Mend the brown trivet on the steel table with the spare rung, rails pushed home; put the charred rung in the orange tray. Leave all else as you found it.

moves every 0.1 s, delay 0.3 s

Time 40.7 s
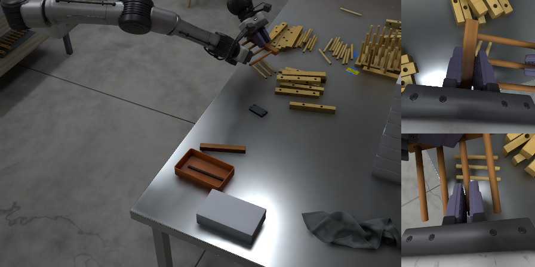C545 R538800652556565551567500426009e446726608 L554799668552564443426500433019e497723754

R501500500
hold
hold
R500499500500500500515
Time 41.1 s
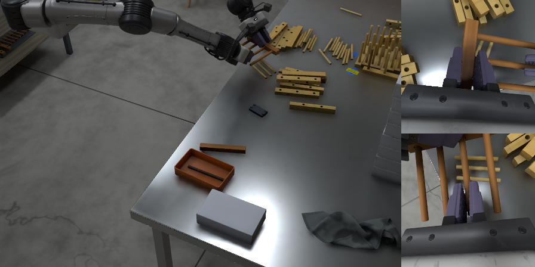C545 R538801652556565551568500426009e446727609 L555799669552564444427500432019e497724754

hold
hold
hold
hold
R500501500
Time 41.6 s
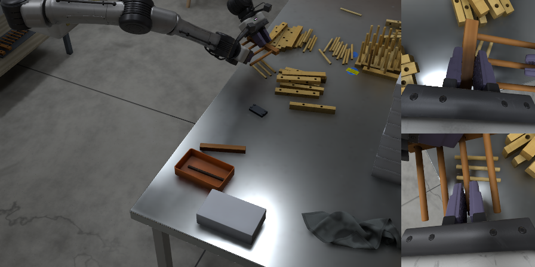C545 R538800652556565551568500426018e446726609 L555799669552564444427500432019e497724754

R499499498
R492490492
R483479482500501500500 L499500497500499500500
R478474468500504500500 L494500488500497500500
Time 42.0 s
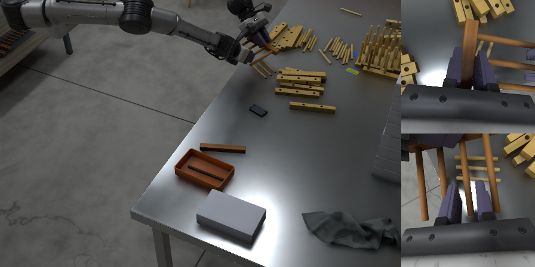C545 R538800652556565551568500426024e446726609 L555799669552564444427500432019e497724754

R477477457500507500500 L489501477500494500500
R480487448501511500500 L483502465500491500500
R483496443501514500500 L479503457500489500500
R486502441500516500500 L476502453500488500500
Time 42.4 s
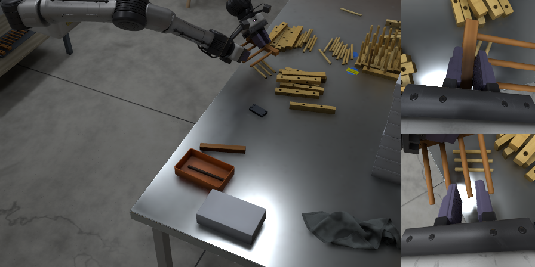C545 R531791641559565548564500423024e442714594 L553799665554564446429500429019e498725751

R488503441500516499500 L475502452500487500500
R489504441500516499500e474513456 L476502452500487500500
R488504440500516500500e472519456 L476503452500487500500
R487504440500516500500 L476503452499487500500
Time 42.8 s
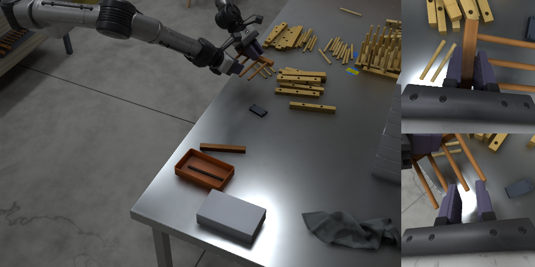C545 R526791617568564535546500411024e434712575 L544800646562565456442500418019e501730736

R487504441500516500500 L475503452499487500500
R488504441500517499500 L475503453500487500500
R488503441500517499500 L475502453500487500500
R487504440500516499500e476511477 L475502452500487500500e481509442
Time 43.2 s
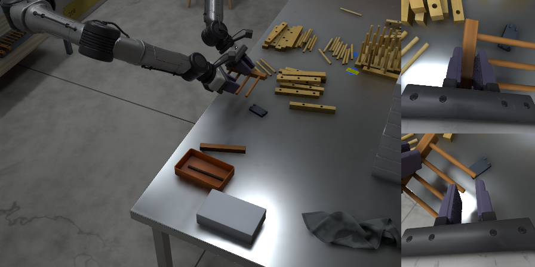C545 R521792593575564519525500403024e422720558 L535801626569564468458499409019e501735714

R488504441500516499500 L475503453500487500500e476510441
R488509443500516500500 L476504454500488500500e472512444
R489515448500515500500 L478506459500489500500e470514450
R492522466500509500500 L485509473500493500500
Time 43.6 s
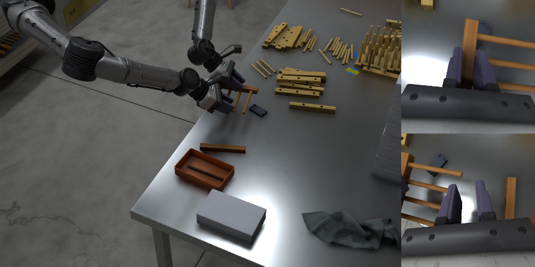C545 R517794568578563501502500400024e412725548 L526803607574564481476499403019e494740690

R496525484500504499500 L493510488500496500500
R500517497 L500507499
R501507501500501500500
hold
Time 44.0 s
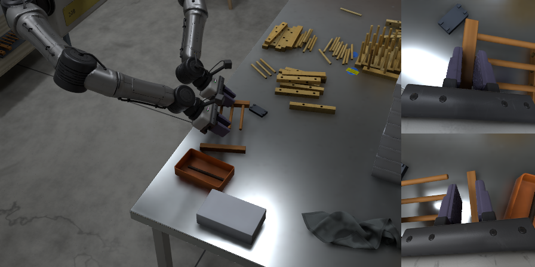C545 R514802553577563490488500401024e408733545 L520806594576565490487500401019e485745675

hold
hold
hold
L500500500
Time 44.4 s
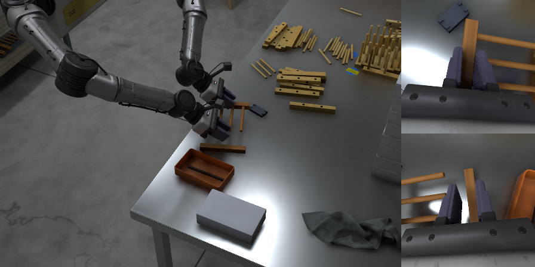C545 R514803553577563490487500401024e408734546 L520807594576565490487499401019e485745674

hold
R500502499500500500514 L499501498
R500511499 L498507492
R500520500 L498514486499501500500
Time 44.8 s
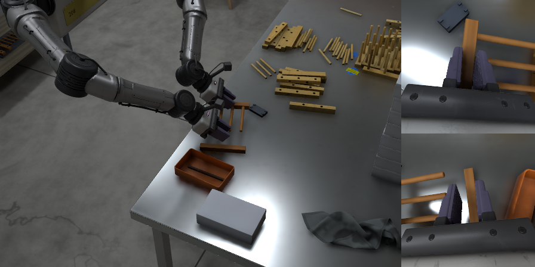C545 R514803553577563490487500401024e408734546 L520807594576565490487500401019e485745674

R500527500 L497520486
R500526500 L498521491
R500523501 L499519496
R500516501e502511504 L500513498
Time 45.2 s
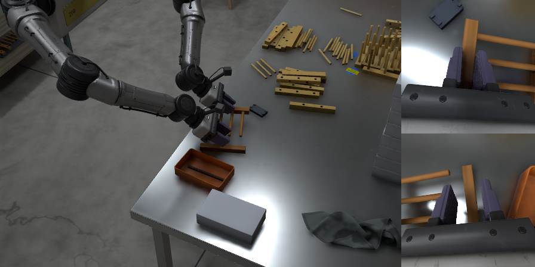C545 R514810553577563490487500401038e409740547 L520811590576565489487499401019e481749670

L500507499
R500502500
hold
hold
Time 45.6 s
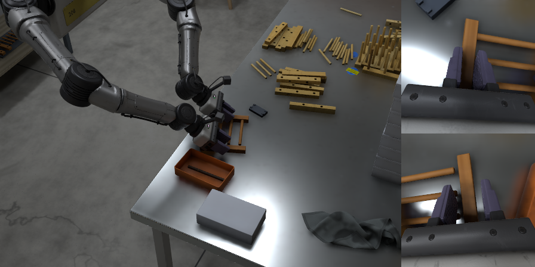C545 R514817553577563490487500401038e410746549 L519817589576565489486499401019e477754668

R500500500
R500500500500500500462
hold
hold
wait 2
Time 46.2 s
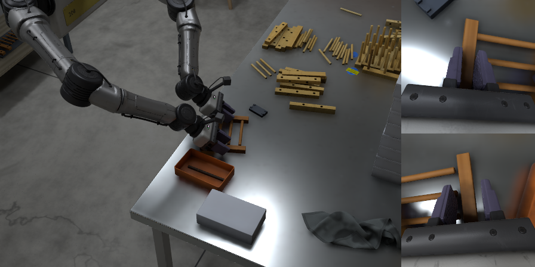C545 R514817553577563490487500401037e409746549 L519817589576565489486499401019e477754668

hold
hold
hold
hold
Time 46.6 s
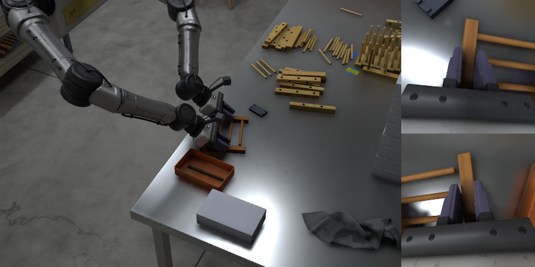C545 R514817553577563490487500401019e409746548 L519817589576565489486499401019e477754668

R501500501 L500500500501500500500
R501499502 L500500499
R501499503 L500500498
R501500504 L499500497
R501500504 L499500496500500499500
R501500504 L499500495
R501500504 L499500495
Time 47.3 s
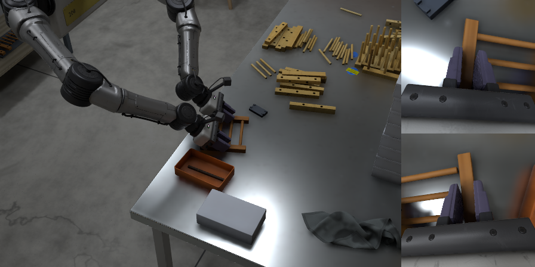C545 R515817554577563490487500401019e410746549 L519817588576565490487500401019e477754667

R501500503
L500500499
hold
hold
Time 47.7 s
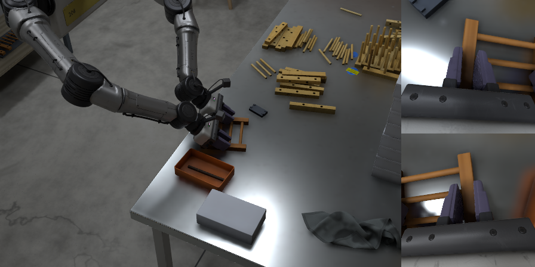C545 R515817555577563490487500401019e410746549 L519818586576564490487500401019e475754665

hold
R501500503 L499500496
R501500506 L499500494
R501500509 L498500492
R502500512 L497500491
R502500513
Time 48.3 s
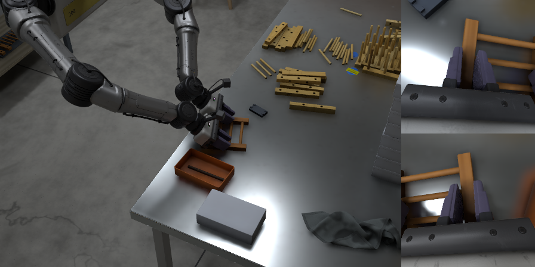C545 R515817555577563489487500401019e410746549 L519818586576564490486500401019e474754665

hold
R501500510502498500500 L497500496
R501500506 L497500500
R500501503 L498500503
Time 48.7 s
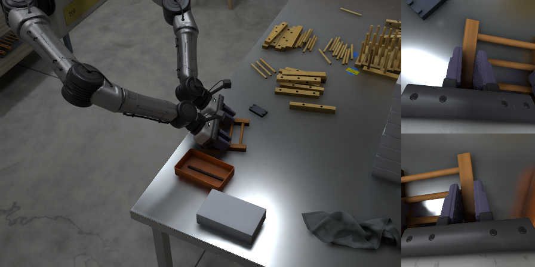C545 R515817555577563488485498401019e410746549 L520818585576564490486501401019e474755664

R500501499 L499500504
hold
hold
hold
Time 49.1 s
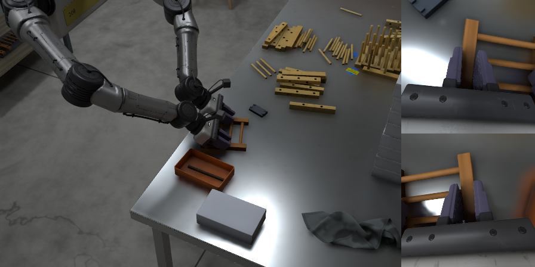C545 R515817556577563490487500401019e410746549 L519818587576564490487501401019e475755665

R500500500500500500500 L500500500500500500500
hold
hold
hold
R500500500500500500521 L500500500500500500521
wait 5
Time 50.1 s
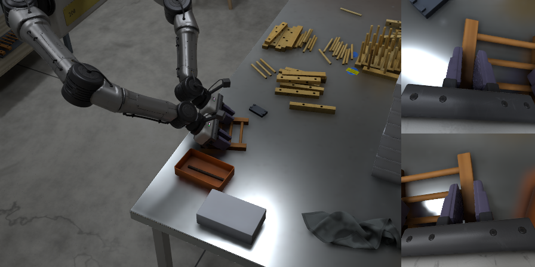C545 R515817556577563490488500401019e410746549 L519818587576564490487500401019e475755665

hold
hold
R500495499 L500495500
R499483497500501500500 L500484501
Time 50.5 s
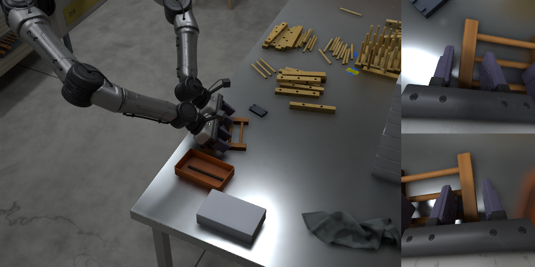C545 R515817556577563490488500401040e410746549 L519817587576564490487500401040e475755665

R496470495 L498470504499500501500
R492460493e487468486 L495460507
R487456493e485462485 L491456511500500500500
R482457491e482462485 L487458513
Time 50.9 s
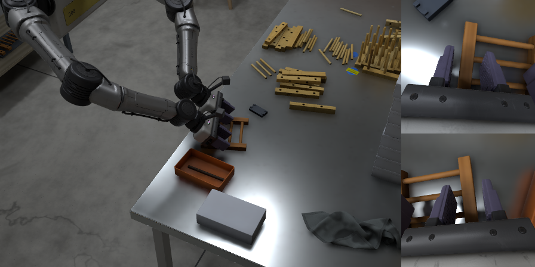C545 R515813555577563490487500401040e409745548 L519814587576564490487500401040e476753666

R481463491 L485462514
R484470492 L487470513
R489479495 L492479509
R495489498 L497490505
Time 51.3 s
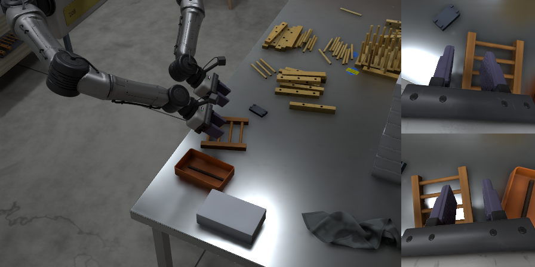C545 R508794551577563489487500401040e401728541 L514795592576564489487499401040e486740674

L499497502
hold
hold
hold
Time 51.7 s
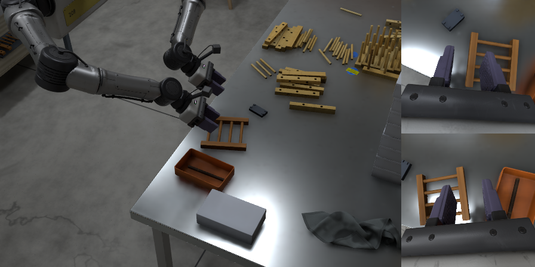C545 R505788550577563490487500401040e398724539 L511789594576564490487500401040e488736677

hold
hold
hold
hold
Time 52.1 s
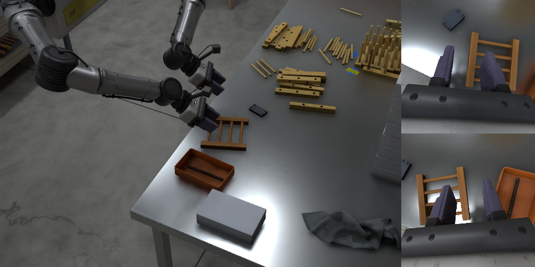C545 R505788550577563490487500401040e398724539 L511789594576564490487500401040e488736676

hold
hold
hold
hold
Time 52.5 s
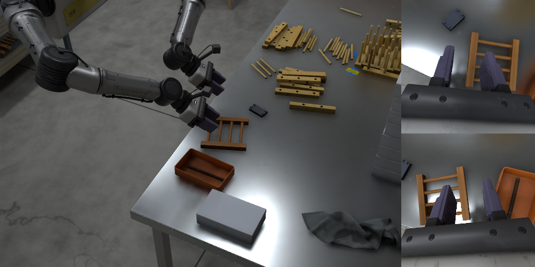C545 R505788550577563490487500401040e398724539 L511789594576564490487500401040e488736676

done
